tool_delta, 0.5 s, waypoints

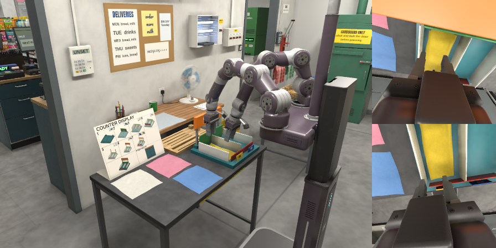R 251 678 1455, -18 97 14, 65 1 76, 40. L 150 682 1543, 0 100 0, 65 0 76, 40. Base. Camera 832, 0 37 93, 100 1 0

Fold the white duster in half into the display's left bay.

R497365517500500500500 L503364515500500500500 B500500500
